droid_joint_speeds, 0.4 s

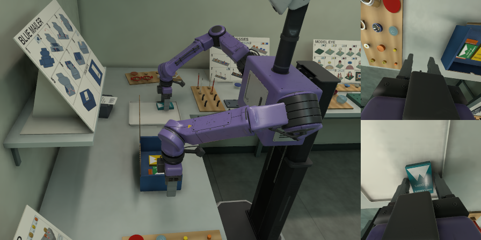R joints 133 72 24 108 -65 -75 43, 440 -407 841, 0 0 -100, 10 -100 0, 66. L joints 143 43 21 102 -35 -73 46, 504 320 959, 0 0 -100, -1 -100 0, 41. Torso joints 735. Base. Camera 626 988 1661, -17 -82 -54, -99 15 8

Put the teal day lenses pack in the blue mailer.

[-0.02, -0.01, 0.00, -0.01, 0.00, 0.01, -0.01, 0.49, 0.00, 0.00, 0.00, 0.00, 0.00, 0.00, 0.00, 0.57, 0.000, 0.000, 0.000, 0.000]
